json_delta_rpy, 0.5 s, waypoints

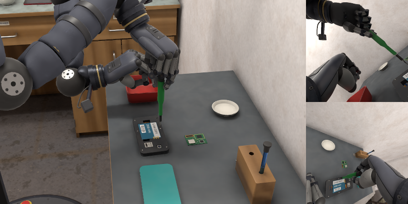R 471 -91 1021, -3 -15 -99, 93 -38 3, 3, tips 15 34 124, 16 59 125, 6 45 63, -10 43 56, -22 42 50. L 456 31 962, 82 31 -49, -51 -1 -86, 0, tips 21 -44 80, 18 -48 125, 6 -43 74, -10 -40 67, -22 -39 60. Base. Camera 509 -868 1489, -6 83 -56, 100 7 -1

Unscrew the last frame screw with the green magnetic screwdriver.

{"right": {"position": {"x": 0.2, "y": 1.1, "z": -1.0}, "grip": 0.00, "thumb": {"thumb_x": 1.7, "thumb_y": 18.2, "thumb_z": -6.2}, "index": {"index_x": 2.9, "index_y": -17.8, "index_z": -7.0}, "middle": {"middle_x": -0.1, "middle_y": 0.1, "middle_z": 0.0}, "ring": {"ring_x": -0.3, "ring_y": -0.6, "ring_z": -0.3}, "little": {"little_x": 0.4, "little_y": 0.0, "little_z": 0.0}}, "left": {"position": {"x": -0.3, "y": -0.1, "z": 0.2}, "thumb": {"thumb_x": 0.1, "thumb_y": 0.3, "thumb_z": -0.5}, "index": {"index_x": -0.4, "index_y": 0.3, "index_z": -0.3}, "middle": {"middle_x": 0.0, "middle_y": 0.2, "middle_z": 0.5}, "ring": {"ring_x": 0.0, "ring_y": 0.0, "ring_z": -0.1}, "little": {"little_x": 0.3, "little_y": -0.2, "little_z": 0.1}}, "base": {"forward": 0.2, "left": -0.1, "turn_left": 0.0}}
